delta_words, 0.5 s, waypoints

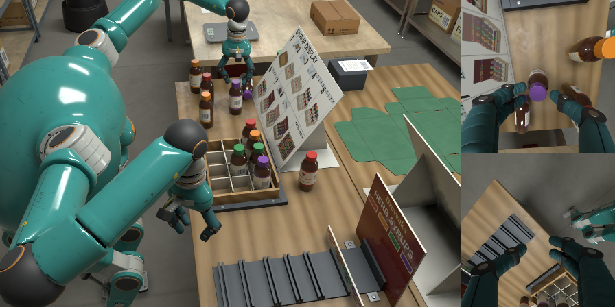R -66 664 506, 0 100 0, -85 0 52, 35, tips 0 -27 146, 12 25 147, -12 25 146. L 27 721 1168, 0 100 -1, -100 0 -2, 36, tips 0 27 145, 12 -26 146, -12 -26 147. Base. Camera 856, 1 67 74, 100 -1 0

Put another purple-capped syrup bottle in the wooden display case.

R near 1 close 1t500500500i500500500m500499500 L down 9 away 1 tipaway 0 close 32t500470489i500523493m500524493 B500500500
